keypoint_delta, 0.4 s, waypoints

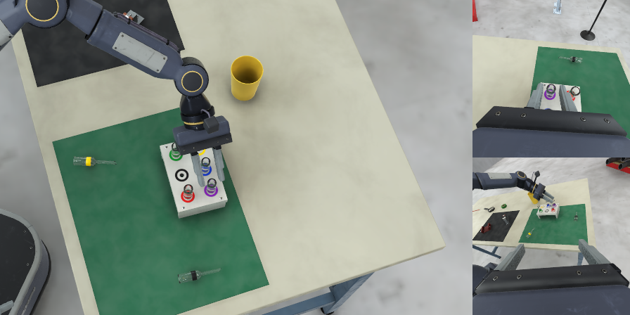R -327 1308 310, 64 56 52, 52 18 -84, 110. L 59 1489 572, 22 68 -70, -95 0 -31, 32. Camera 1597, 7 92 38, 100 -8 0

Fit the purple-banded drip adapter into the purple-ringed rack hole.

R500500500500500500500500500 L458426508499498498499498498
